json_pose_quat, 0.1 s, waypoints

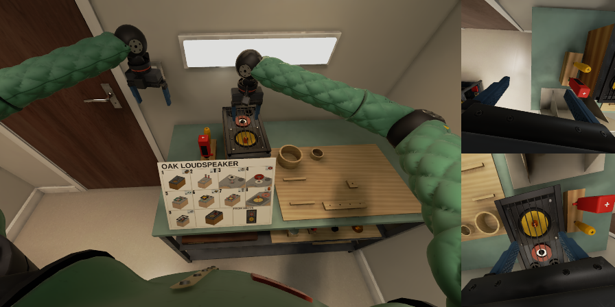R 721 31 302, 0 0 -100, -23 97 0, 80. L 705 392 355, 0 0 -100, 0 -100 0, 110. Base. Camera 141 14 781, 62 8 -78, 13 -99 0
{"right": {"position": [0.721, 0.031, 0.302], "rotation": [0.000, -0.116, 0.993, 0.000], "gripper": 0.080}, "left": {"position": [0.705, 0.392, 0.355], "rotation": [0.001, 1.000, 0.000, -0.001], "gripper": 0.110}, "base": [0.000, 0.000, 0.000]}

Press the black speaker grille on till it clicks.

{"done": true}
